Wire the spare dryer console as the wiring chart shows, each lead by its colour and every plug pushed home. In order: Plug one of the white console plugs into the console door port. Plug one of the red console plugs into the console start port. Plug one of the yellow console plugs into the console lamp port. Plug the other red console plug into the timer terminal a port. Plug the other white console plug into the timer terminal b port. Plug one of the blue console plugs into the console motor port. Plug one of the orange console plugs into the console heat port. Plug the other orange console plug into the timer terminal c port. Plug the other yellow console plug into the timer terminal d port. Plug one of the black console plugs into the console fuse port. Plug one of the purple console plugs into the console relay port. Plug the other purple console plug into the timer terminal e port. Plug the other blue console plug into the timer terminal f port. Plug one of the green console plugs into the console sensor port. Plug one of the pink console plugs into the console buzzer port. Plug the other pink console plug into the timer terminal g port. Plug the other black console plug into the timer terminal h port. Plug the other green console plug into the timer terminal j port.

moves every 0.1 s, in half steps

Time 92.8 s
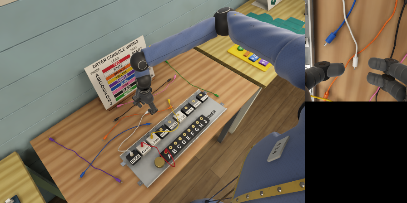C554 R485747418502600506425497567040t500468659i515530660m485531660e577628455

R502546498e471488496
R504520499500500500500
hold
hold
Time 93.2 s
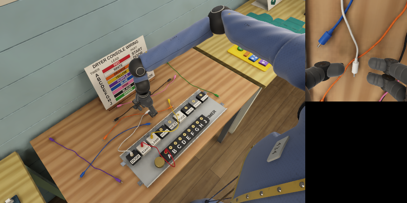C554 R485753419503600506425498566040t500468659i515530660m485531660e573626454

hold
hold
R499500496496502503500t500505500i500498500m500498500
R499502496493504507500t500513500i500489500m500489500
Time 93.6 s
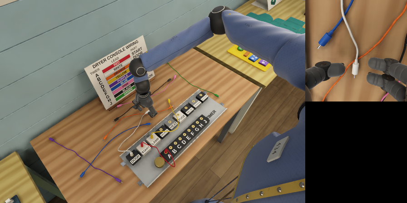C554 R485754418502600505426498567036t500471659i515529660m485530660e573627454

R500506498493506507500i500488500m500488500
R498510498493506507500t500499499i500500499m500500499
R497514496493504507500t500502497i500498498m500498498
R499516496t500499500i500496500m500496500
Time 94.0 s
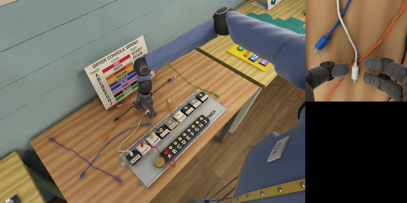C554 R484757418497600500428498569022t500478657i515522659m485523659e578628455

R499510496498502502500t500502501i500496501m500496501
R500504498t500503501i500497501m500497501
R496498503t500504499i500498499m500498499
R494496509t500508496i500494497m500494497
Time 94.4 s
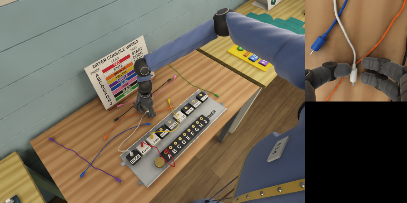C554 R483758419497600500429498570014t500481658i515518659m485518659e579629455

R490496512t500500499i500499500m500499500
R490498510t500502499i500497499m500497499
R493498506t500497503i500502502m500502502
R498496500t500498502
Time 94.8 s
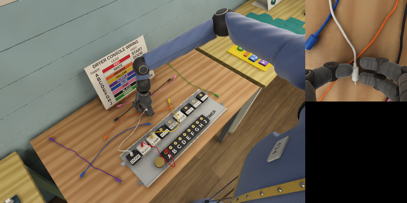C554 R482759421497600499429498570012t500482658i515516659m485516659e578629455

hold
hold
R505500495t500505500i500496500m500496500
R507502493i500495500m500495500
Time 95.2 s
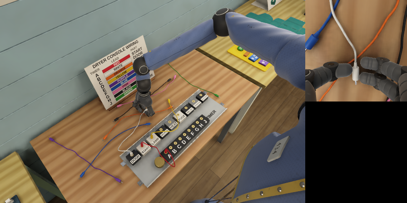C554 R482759421497600500429498570010t500483658i515516660m485516660e578629455

R505502493t500505500i500495500m500495500
Rt500499500i500495500m500501500
Ri500495500m500501500
Ri500495500
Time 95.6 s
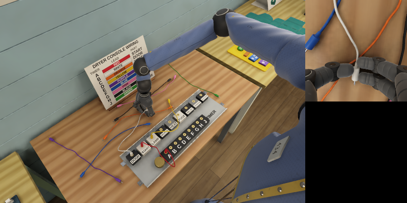C554 R482759420497600500429498570006t500484658i515510660m485515660e579630455

Ri500495500
Ri500499500
Rt500503499i500499498m500498499
Ri500498498m500497499
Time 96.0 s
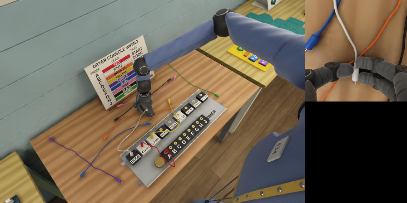C554 R482759420497600500429498570005t500484658i515509660m485515660e579630455

Rt500503499
hold
hold
hold
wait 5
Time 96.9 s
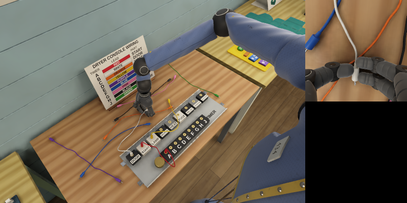C554 R483759420497600500429498570004t500485658i515509660m485514660e579630455

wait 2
Rt500501499i500500499m500500499
Rt500494501i500509500m500506500
Rt500486502i500518500m500511500
Rt500484501i500517500m500515500
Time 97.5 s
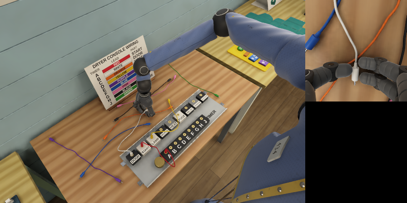C554 R482759420497600500429498570016t500480658i515516660m485519660e579630455

Rt500486501i500514501
Rt500489500i500508500
Rt500492501i500504500
hold
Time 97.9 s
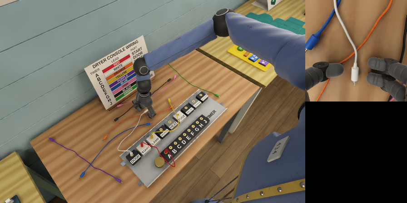C554 R482759420497600499429498570042t500466658i515530660m485530660e579630455

hold
Rt500499501
hold
Rt500501501
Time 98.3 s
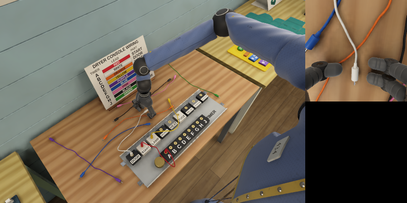C554 R483759420497600499429498570043t500465658i515530660m485530660e579630455

hold
Rt500502501
Rt500502501
Rt500503501
Rt500503501
Rt500503501
hold
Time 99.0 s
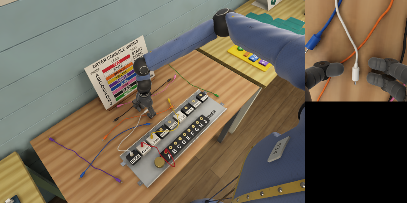C554 R483759420497600499429498570041t500467659i515530660m485530660e579630455

hold
Rt500502500
hold
Rt500502500
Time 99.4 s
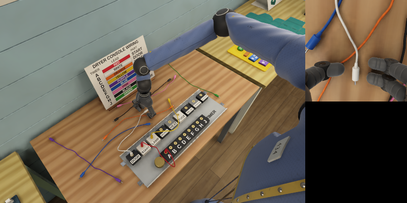C554 R483759420497600499429498570040t500468659i515530660m485530660e579630455

hold
hold
R503486493505500497500
R506474489509500494500e475486497
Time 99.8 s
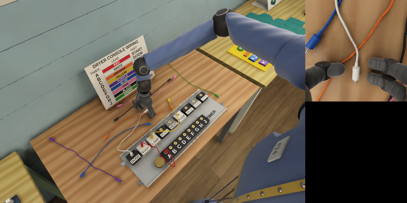C554 R483758420498600500429498570039t500469659i515530660m485530660e578629455

R505472485511500492500
R506474489511500492500t500499499
hold
R501492496
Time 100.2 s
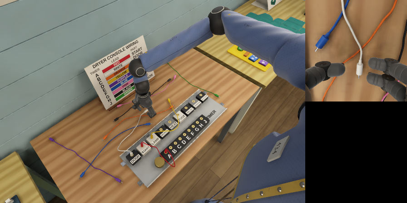C554 R484754418502600506428497570039t500469658i515530660m485530660e573627454

Rt500499500
hold
Rt500504500i500496500m500496500
R498500498t500512500i500488500m500489500
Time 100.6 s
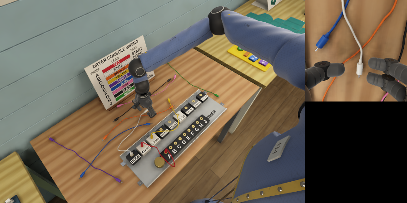C554 R484754418503600506428497570038t500469658i515530660m485530660e572627454

R494502501t500512500i500488500m500489500
R493504504t500499500i500500499m500501500
R493504504500502498500t500495500i500499500m500499500
R495504503t500499500i500497500m500496500
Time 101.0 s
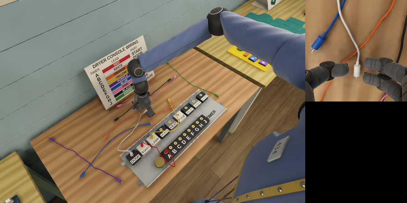C554 R482755419503600506429498570026t500474659i515523660m485524660e571628453

R496504503t500504500m500495500
R498506500t500506500m500496500
R500508498t500502500i500499500m500499500
R502508498t500502498i500498499m500498499
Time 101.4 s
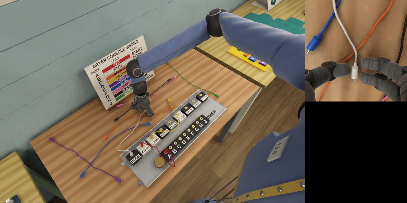C554 R482757420504600506429498570017t500479659i515518660m485518660e570629453

R502508498t500499500i500500501m500500501
R502508498t500501500i500498500m500498500
R499508496t500502501i500500501m500500501
R499506496
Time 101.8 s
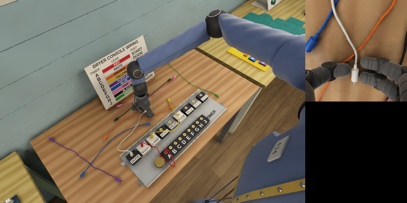C554 R482759420504600506429498570015t500480658i515517660m485517660e570630452

R500504498i500501500
R502498498
R502496498
hold
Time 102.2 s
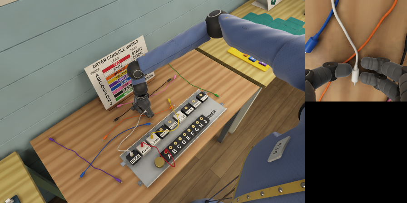C554 R482759420504600506429498570014t500481658i515517660m485518660e570630452

hold
hold
hold
Rt500505500i500495500m500495499
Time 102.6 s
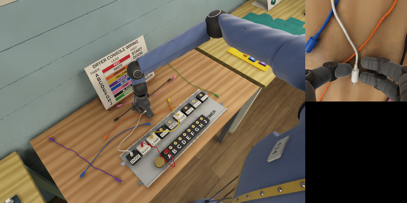C554 R482759420504600506429498570014t500481658i515517660m485518660e570630452

hold
R500496498i500495500m500495500
Rt500499500i500495500m500501500
Ri500495500m500501500
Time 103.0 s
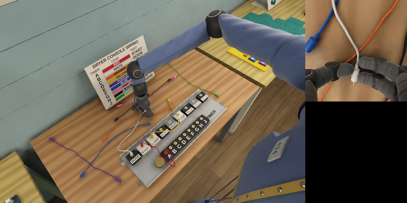C554 R482759420504600506429498570007t500484659i515513660m485514660e570630452

Ri500494500
Ri500494500
Ri500494499
Rt500501500i500499499m500499500
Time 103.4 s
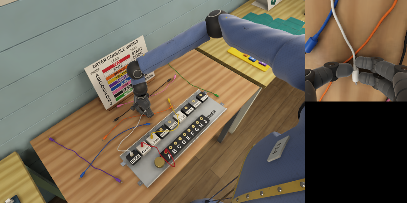C554 R482759420504600506429498570006t500483659i515507661m485515660e570630452

Rt500504499i500498498m500497499
Ri500498498
Rt500504498
hold
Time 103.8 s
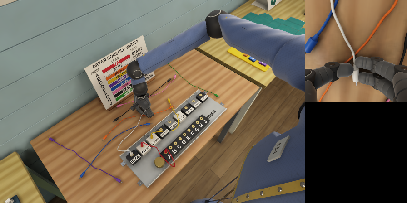C554 R482759420504600506429498570005t500484659i515507661m485515660e570630452

hold
Rt500503499
hold
hold
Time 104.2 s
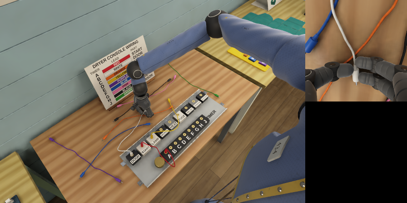C554 R482759420504600506429498570004t500484658i515507661m485515660e570630452

R499480496
R499460496
R502434498501502504500
R505412495500504510500
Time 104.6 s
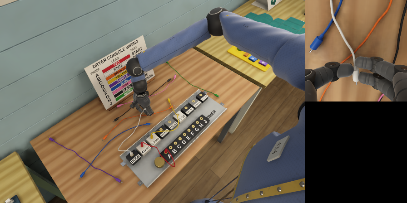C554 R482752420502600506429497571004t500484659i515507661m485515660e572627454

R511388483499512525500e582454532
R522378467496520540500i500497498m500496498e621454534
R536388446494526548500e649464531
R546404427490528551500
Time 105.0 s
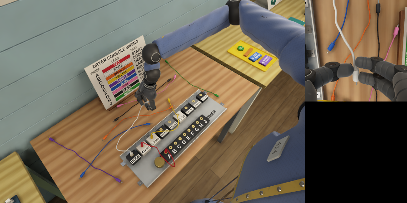C554 R485728413478597506442482579004t500484659i515507661m485515660e595617461

R552428414486530552500
R555446409484528550500
R551460420483524546500
R544470436483520538500
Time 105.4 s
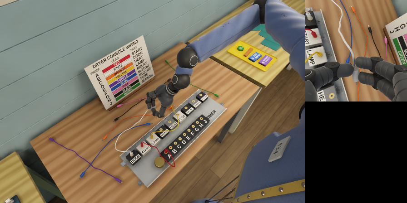C554 R495716396447585505467474591004t500484659i515507660m485515660e624618461

R538478447484516534500
R535480450486512531500
R535482452486512529500
R535484454486510529500
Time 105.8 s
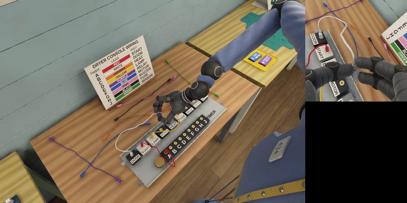C554 R502711386431572504483479596004t500484659i515507660m485515660e643619457

R536488456486510529500
R536490458488510529500e551516481
R536490456488510529500
R538496456488508531500
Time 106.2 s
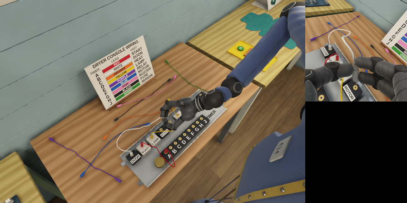C554 R509708377419558502493486599004t500484659i515507660m485515660e653623453

R543506452486508533500e520552480
R549510451485508536500e514560477
R549512449485508536500
R549532449486508540500
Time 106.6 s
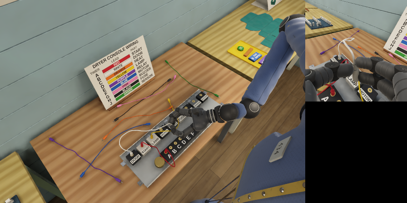C554 R518708367407538501500497600004t500484659i515507660m485515660e656636448

R551564451483506548500
R547588460487504546500
R532602475492502530500e486596454
R505604487497500517500e474578462
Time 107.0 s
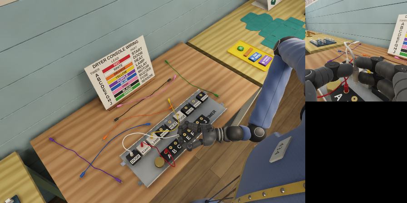C554 R527724360401510501502507600004t500484659i515507660m485515660e655657439

R480596494t500504498e467566470
R465572497e469550478
R459538498e473530489
R469512498
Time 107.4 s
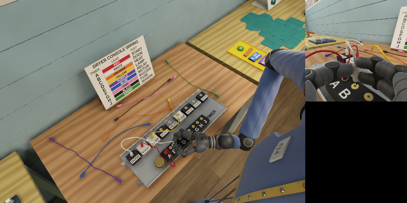C554 R521739359400507501502508600004t500484659i515507660m485515660e648669434

R485500497
hold
Rt500503499m500497499
hold
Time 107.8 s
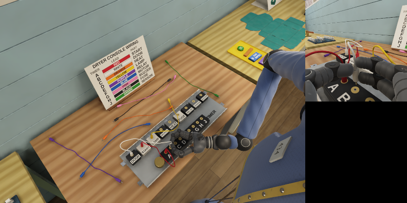C554 R519739359400507501502508600004t500484659i515507660m485515660e647669433

R504500497
R507502494
R507504494
R505502495
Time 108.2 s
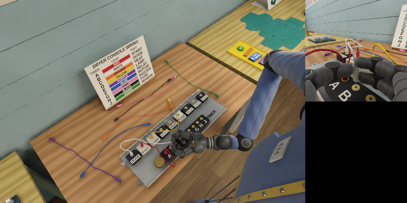C554 R520740359400508501502508600004t500484659i515507660m485515661e648670433

R501502496
R499504496
R498506498
R498506498
